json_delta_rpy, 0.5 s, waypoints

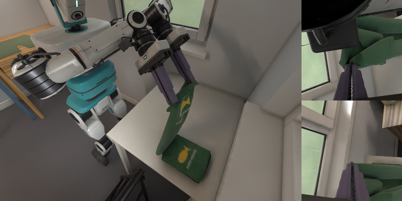R 609 -68 1196, 71 -27 -65, -67 0 -74, 5. L 610 61 1197, 73 -18 -66, -67 1 -75, 4. Base. Camera 734 -354 1507, -41 57 -72, 82 58 -1

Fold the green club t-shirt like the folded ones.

{"right": {"position": {"x": 29.1, "y": 2.1, "z": -20.0}, "rotation": {"roll": 0.1, "pitch": 0.4, "yaw": 0.0}, "grip": 0.00}, "left": {"position": {"x": 29.1, "y": 2.1, "z": -20.0}, "rotation": {"roll": -0.1, "pitch": 0.7, "yaw": 0.4}, "grip": 0.00}}
